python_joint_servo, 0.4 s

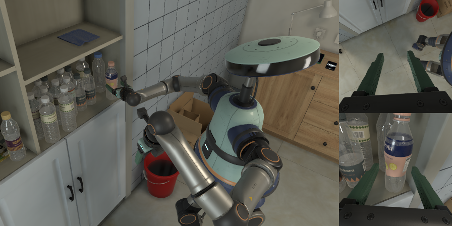R joints 30 58 -37 107 -14 -106 -91, 463 -545 112, 30 -92 -23, -95 -31 -1, 70. L joints 105 46 -69 99 -65 97 -2, 417 142 282, 7 -40 -91, -90 -42 11, 50. Torso joints 383. Camera 552 811 988, -22 -76 -61, -97 22 9
right.servo_j([0.530, 1.019, -0.645, 1.868, -0.243, -1.854, -1.593])
right.gripper.move(0.070)
left.servo_j([1.833, 0.811, -1.198, 1.726, -1.128, 1.692, -0.040])
left.gripper.move(0.050)
torso.move(0.383)

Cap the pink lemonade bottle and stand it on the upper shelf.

right.servo_j([0.513, 0.979, -0.673, 1.790, -0.283, -1.828, -1.547])
left.servo_j([1.831, 0.705, -1.240, 1.698, -1.178, 1.689, 0.000])
